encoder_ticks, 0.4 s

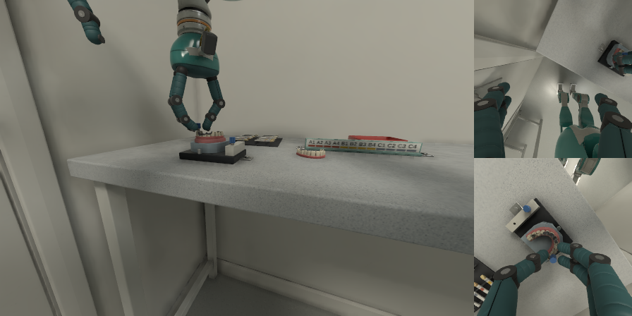R joints 132 36 -84 80 108 -88 -44, 519 32 70, -1 1 -100, -44 90 1, 13, tips 0 -15 146, 12 15 146, -12 15 146. L joints 162 -17 110 106 62 100 -146, 452 231 192, 0 0 -100, 0 -100 0, 126, tips 0 75 145, 12 -74 147, -12 -74 147. Torso joints 367. Base. Camera 186 -10 79, 96 -10 -24, -11 -99 0
3550,2461,1093,2963,3273,1047,1544,13,0,-15,146,12,15,146,-12,15,146,3891,1859,3301,3258,2748,3188,382,126,0,75,145,12,-74,147,-12,-74,147,367,0,0,2048

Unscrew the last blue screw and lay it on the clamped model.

3589,2457,1036,2955,3318,1083,2138,13,0,-15,146,12,15,146,-12,15,146,3893,1859,3300,3257,2747,3189,382,126,0,75,145,12,-74,147,-12,-74,147,366,0,0,2048
